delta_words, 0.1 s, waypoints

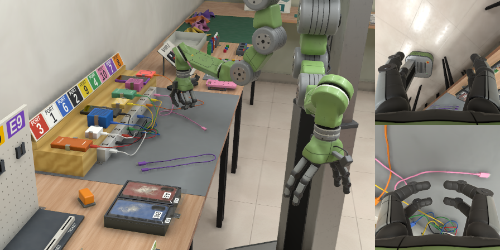R 3 830 2055, 4 100 2, 64 0 -77, 22, tips 18 -19 131, 18 19 131, -18 19 130, -18 -19 130. L 338 638 1053, 0 100 0, -93 0 -38, 126, tips 18 74 147, 18 -74 147, -18 -74 147, -18 74 147. Base. Camera 893, 1 41 91, 100 -3 0

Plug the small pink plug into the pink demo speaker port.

R right 29 up 7 near 28 tipnear 1 ccw 33 tipleft 1 open 1t500500500i500500500m500500500r500500500 L away 1 tipaway 0 B500500500
